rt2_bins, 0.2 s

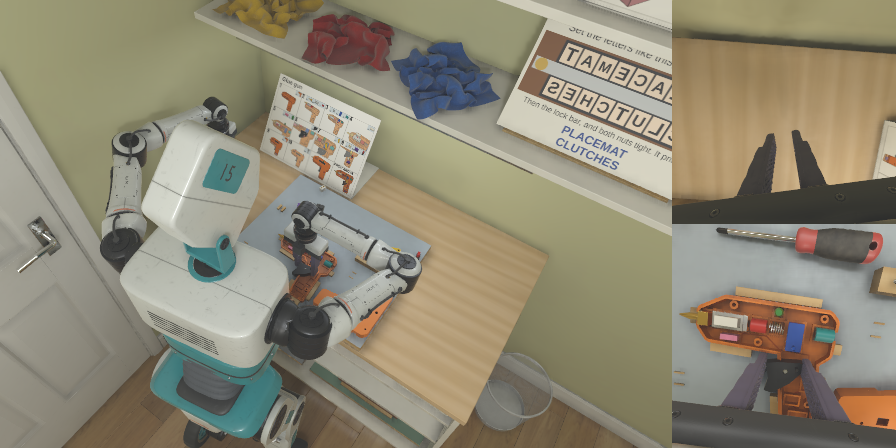R 375 -71 42, 0 0 -100, -18 -98 0, 51. L 591 345 88, 0 0 -100, 100 4 0, 25. Base. Camera -360 -444 1342, 57 22 -79, 41 -91 4

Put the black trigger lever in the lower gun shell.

0 128 128 128 128 128 128 123 128 128 128 128 128 128 205 128 128 128
